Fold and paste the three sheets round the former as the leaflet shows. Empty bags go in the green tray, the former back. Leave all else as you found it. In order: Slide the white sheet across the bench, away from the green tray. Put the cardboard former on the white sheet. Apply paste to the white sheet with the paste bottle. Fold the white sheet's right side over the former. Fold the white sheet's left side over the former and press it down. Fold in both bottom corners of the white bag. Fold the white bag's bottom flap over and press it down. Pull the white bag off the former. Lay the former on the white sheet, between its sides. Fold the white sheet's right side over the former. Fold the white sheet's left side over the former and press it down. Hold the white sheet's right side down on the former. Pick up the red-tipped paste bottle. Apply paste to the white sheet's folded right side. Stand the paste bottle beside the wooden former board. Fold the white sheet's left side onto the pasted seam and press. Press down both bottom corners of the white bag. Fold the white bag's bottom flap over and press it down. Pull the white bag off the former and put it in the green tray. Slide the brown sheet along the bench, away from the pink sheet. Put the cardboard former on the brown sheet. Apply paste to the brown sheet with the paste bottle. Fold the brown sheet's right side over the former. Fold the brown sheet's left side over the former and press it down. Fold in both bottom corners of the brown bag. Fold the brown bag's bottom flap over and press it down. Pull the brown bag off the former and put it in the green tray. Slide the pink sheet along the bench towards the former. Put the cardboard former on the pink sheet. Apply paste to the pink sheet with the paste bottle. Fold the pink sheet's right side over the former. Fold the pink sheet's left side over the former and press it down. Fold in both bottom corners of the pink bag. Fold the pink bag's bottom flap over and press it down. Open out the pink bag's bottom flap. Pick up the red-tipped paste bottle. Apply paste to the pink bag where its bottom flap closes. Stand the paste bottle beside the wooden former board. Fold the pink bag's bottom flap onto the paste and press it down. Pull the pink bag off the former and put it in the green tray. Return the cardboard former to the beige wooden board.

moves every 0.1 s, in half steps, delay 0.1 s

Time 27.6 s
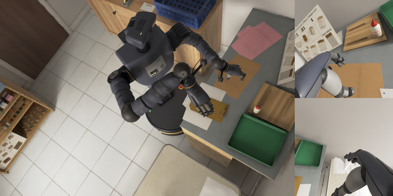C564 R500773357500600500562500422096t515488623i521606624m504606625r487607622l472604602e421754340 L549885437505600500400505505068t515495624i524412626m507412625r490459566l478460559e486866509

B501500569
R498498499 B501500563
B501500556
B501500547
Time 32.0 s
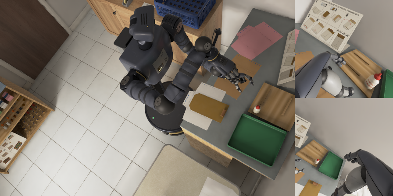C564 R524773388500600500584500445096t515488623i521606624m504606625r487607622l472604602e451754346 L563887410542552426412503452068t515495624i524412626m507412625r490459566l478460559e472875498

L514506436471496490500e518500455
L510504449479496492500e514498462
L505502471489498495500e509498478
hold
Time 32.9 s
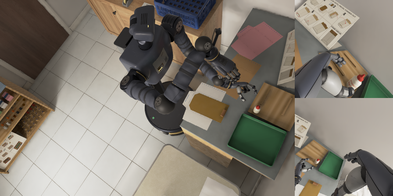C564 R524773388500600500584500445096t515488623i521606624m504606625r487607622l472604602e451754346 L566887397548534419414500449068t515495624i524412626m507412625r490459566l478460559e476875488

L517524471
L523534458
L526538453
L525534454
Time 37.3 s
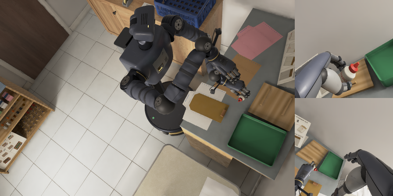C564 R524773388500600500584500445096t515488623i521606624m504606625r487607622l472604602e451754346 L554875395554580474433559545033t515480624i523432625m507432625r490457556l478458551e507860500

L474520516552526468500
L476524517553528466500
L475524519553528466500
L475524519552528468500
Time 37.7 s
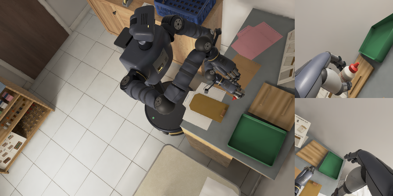C564 R524773388500600500584500445096t515488623i521606624m504606625r487607622l472604602e451754346 L549879399568573491457550575033t515480624i523432625m507432625r490457556l478458551e510856503

L474526521552526468500e520480510
L474526521552526468500e521480508
L475528519552528468500e517482506
L475528519552528468500e513484504
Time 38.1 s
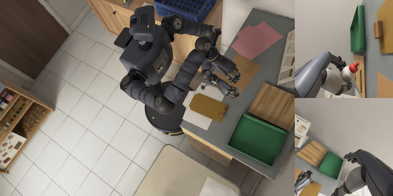C564 R524773388500600500584500445096t515488623i521606624m504606625r487607622l472604602e451754346 L543884405585552502488517598033t516480624i524432625m507432625r490457556l478458551e515851506

L476526521552526468500e512486504
L476526521549526469500e510488503
L479524519543524472500e508492502
L486518515536518478500e507494499
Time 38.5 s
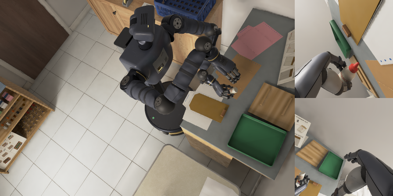C564 R524773388500600500584500445096t515488623i521606624m504606625r487607622l472604602e451754346 L538889409596529499508479598033t516480624i524432625m507432625r490457556l478458551e517849507

L491510509520510488500
hold
hold
L500498500
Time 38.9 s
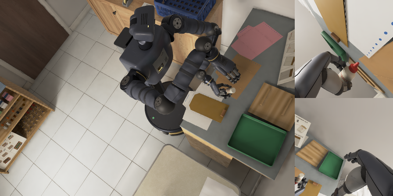C564 R524773388500600500584500445096t515488623i521606624m504606625r487607622l472604602e451754346 L537891410597522496512467594033t516480624i524432625m507432625r490457556l478458551e518848507

hold
Rt517509502i501507497m500503500r500501500
Rt548539497i502520490m500516497r499508497l499502499
Rt559569479i504529482m500529491r498521491l496506496 Lt500487498i499506499
Rt538588459i505531476m500537482r497526486l492512490
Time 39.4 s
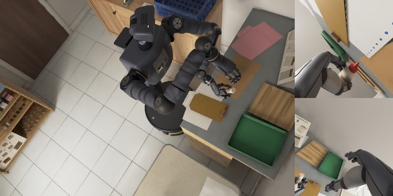C564 R524773388500600500584500445093t549509624i522617619m504617624r487612620l471605602e451754346 L537891410597522496512467594033t516480624i524432625m507432625r490457556l478458551e518848507

Rt499579455m500529481r496526482l491514487
Rt481550470m501515489r497516486l492513486
Rt483522487i501503496m501506494r498506495l496507493
Rt490505499i501499501m500493506r500499501l498503496
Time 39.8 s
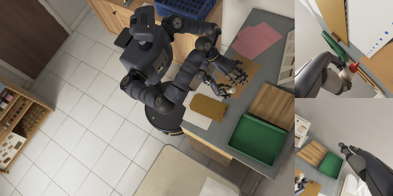C564 R524773388500600500584500445031t562600576i527641600m505651605r483641601l462619590e451754346 L537891410597522496512467594033t516480625i523432626m507432625r490457556l478458551e518848507

Rt494494509i502490509m500447522r501473517l499495504
Rt489486515i502483514m500401500r505420512l505456517
Rt481481515i502480514m501403457r507401472l514424495
Rt477484510i501485509m502444442r506430444l516428460
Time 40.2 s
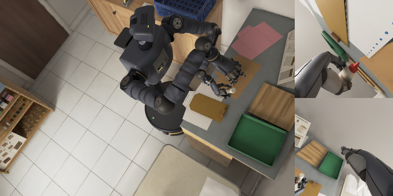C564 R524773388500600500584500445000t552592588i528625614m503572620r486584621l463592606e451754346 L537891410597522496512467594033t516480625i523432626m507432625r490457556l478458551e518848507

Rt484491505i501492504m501486462r503475449l519466451
Rt494498499l505496468
Rt500498500i500500499m500500494l500500491
Rm500501495r500501495l500501496 L500502500
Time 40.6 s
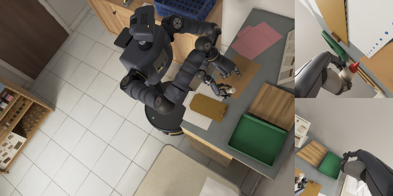C564 R524773388500600500584500445000t533581594i529609623m506539569r490537563l478537557e451754346 L537891410597522496512467594033t516480625i523432626m507432625r490457556l478458551e518848507

Ri500502499l500500498 L500514500
L502526501
Rt499499500 L501532503
L499532502t499487497
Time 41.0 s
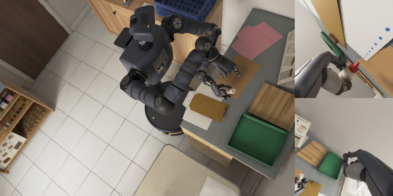C564 R524773388500600500584500445000t534579595i528607624m506540564r490538558l478537554e451754346 L537895411597522496511467594033t516480625i523432626m507432625r490457556l478458551e517849506

L494524504
L490514506
L487506509
L481502511
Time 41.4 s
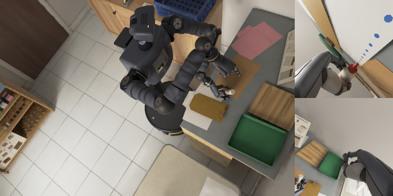C564 R524773388500600500584500445000t533578595i528607624m506540564r490538558l478537554e451754346 L535899412597522496512467594033t513480624i523432626m507431626r490457556l478458551e515851507

L478502513
L478500513
L478500513t503487498m499507497e497500505
L478500513
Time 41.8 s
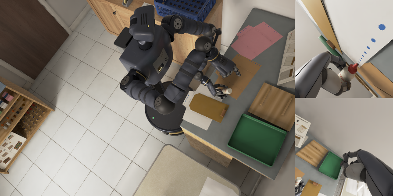C564 R524773388500600500584500445000t533578595i528607624m506540564r490538558l478537554e451754346 L531900415597522496512467594033t513480624i523433626m506431625r490457556l478458551e513852509

L478500513
L477502515
L478500513
L476500512
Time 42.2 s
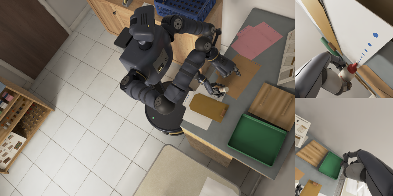C564 R524773388500600500584500445000t533578595i528607624m506540564r490538558l478537554e451754346 L526900417597522496512467594032t514480624i523433626m506432625r490457556l478458551e512853510

L478500513
L478500513
L478500513
L478500513
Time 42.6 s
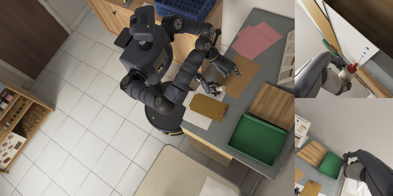C564 R524773388500600500584500445000t533578595i528607624m506540564r490538558l478537554e451754346 L521900420597522496512467594032t515480624i523433626m506432625r490457556l478458551e510854512

L478500513
L476500512
L476500512e496504503
L477502515
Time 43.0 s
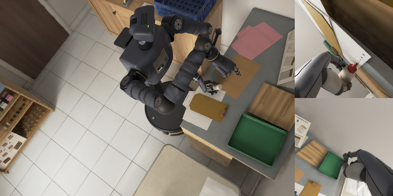C564 R524773388500600500584500445000t533578595i528607624m506540564r490538558l478537554e451754346 L516899423597522496512467594032t515480624i523433626m506432625r490457556l478458551e508855514

L478500513
L478500513
L476500512
L478500513
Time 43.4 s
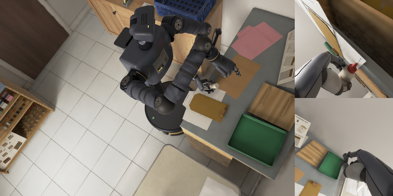C564 R524773388500600500584500445000t533578595i528607624m506540564r490538558l478537554e451754346 L511900426597522496512467594032t515480624i523433626m506432625r490457556l478458551e507855515

L478500513
L478500513
L478500513
L476502512
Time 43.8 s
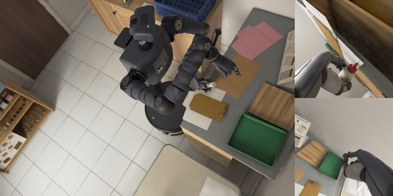C564 R524773388500600500584500445000t533578595i528607624m506540564r490538558l478537554e451754346 L506900429597522496512467594032t515480624i523433626m506432625r490457556l478458551e504857517

L478500513
L478500513
L484496510
L487490504e499500497
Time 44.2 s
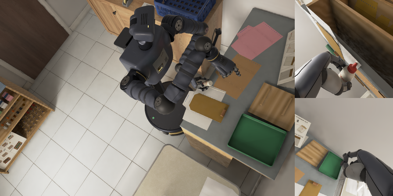C564 R524773388500600500584500445000t533578595i528607624m506540564r490538558l478537554e451754346 L501899432597522496512467594032t515480624i523433626m506432625r490457556l478458551e501858518

L485482499e500502491
L477476488
L462474472t500487498m500505499
L445476459
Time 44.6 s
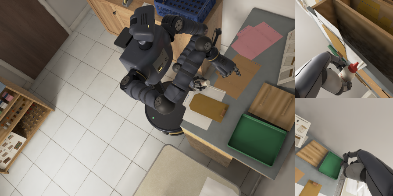C564 R524773388500600500584500445000t533578595i528607624m506540564r490538558l478537554e451754346 L495895429597522496512467594032t516480624i523433626m506432625r490457556l478458551e499860515

L431480450
L429484446e449544432
L437488453e455534437
L449490463
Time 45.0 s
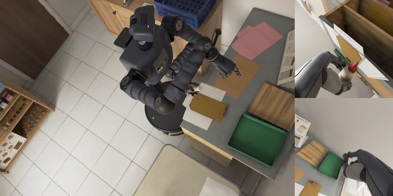C564 R524773388500600500584500445000t533578595i528607624m506540564r490538558l478537554e451754346 L481891418597522496511467594032t515479625i523432626m506432625r490457556l478458551e489870501

L471494481
hold
L500500500
hold
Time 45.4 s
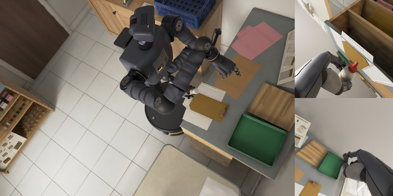C564 R524773388500600500584500445000t533578595i528607624m506540564r490538558l478537554e451754346 L477890416597522496511467594032t515479625i523432626m506432625r490457556l478458551e486871498

L499502497
L496514496500500496500
L491526491501500489500
L488532487500500487500t499487497i500507498
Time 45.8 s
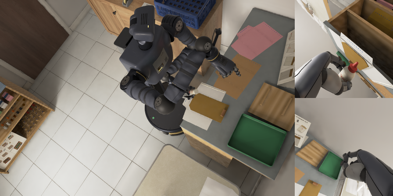C564 R524773388500600500584500445000t533578595i528607624m506540564r490538558l478537554e451754346 L476893415598518496510466594032t515479625i523432626m506432625r490457556l478458551e484872497

L488532487499500488500
L490524488499500493500
L492516489
L491508487
